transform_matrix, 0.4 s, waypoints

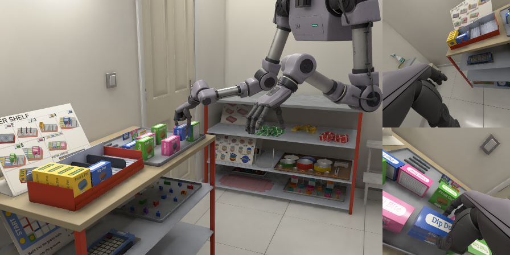R 487 -447 110, 0 -1 -100, 68 -74 0, 23, tips 14 20 124, 23 72 126, 5 44 67, -11 40 60, -27 38 55. L 380 280 268, 0 0 -100, -100 0 0, 96, tips 15 12 123, 26 -105 124, 5 -106 125, -16 -106 122, -40 -102 103. Base. Camera 890 1313 558, -24 -94 -25, -97 25 -1
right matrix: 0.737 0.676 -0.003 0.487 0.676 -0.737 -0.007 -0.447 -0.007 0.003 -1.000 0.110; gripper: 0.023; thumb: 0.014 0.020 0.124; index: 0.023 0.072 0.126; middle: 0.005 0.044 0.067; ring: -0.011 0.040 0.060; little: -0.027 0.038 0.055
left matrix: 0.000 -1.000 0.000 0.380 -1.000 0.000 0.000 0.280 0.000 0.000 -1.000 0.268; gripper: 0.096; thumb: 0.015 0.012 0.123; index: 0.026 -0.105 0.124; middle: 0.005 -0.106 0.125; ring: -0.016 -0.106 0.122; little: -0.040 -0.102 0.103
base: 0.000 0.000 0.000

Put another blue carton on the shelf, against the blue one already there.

right matrix: 0.841 0.532 -0.098 0.508 0.538 -0.841 0.052 -0.432 -0.055 -0.096 -0.994 0.188; gripper: 0.008; thumb: 0.017 0.032 0.122; index: 0.022 0.059 0.123; middle: 0.005 0.044 0.063; ring: -0.011 0.041 0.057; little: -0.027 0.039 0.052
